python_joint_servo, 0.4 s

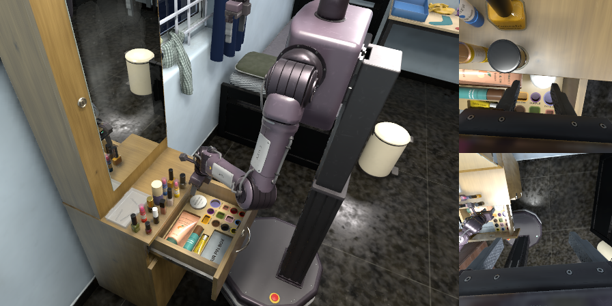R joints 153 44 -130 122 -76 40 158, 391 -209 1241, 0 0 -100, 0 -100 0, 110. L joints -1 22 -42 84 -14 -58 58, 372 113 710, 20 -1 -98, 0 -100 1, 51. Torso joints 853. Base. Camera -35 886 1730, 25 -69 -68, -91 -41 8
right.servo_j([2.675, 0.772, -2.270, 2.137, -1.326, 0.695, 2.750])
right.gripper.move(0.110)
left.servo_j([-0.019, 0.383, -0.735, 1.457, -0.238, -1.010, 1.015])
left.gripper.move(0.051)
torso.move(0.853)
base.move(0.000, 0.000, 0.000)

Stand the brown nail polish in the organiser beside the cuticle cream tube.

right.servo_j([2.674, 0.771, -2.270, 2.138, -1.325, 0.694, 2.751])
left.servo_j([-0.031, 0.134, -0.249, 1.529, -0.727, -1.397, 0.983])
left.gripper.move(0.036)
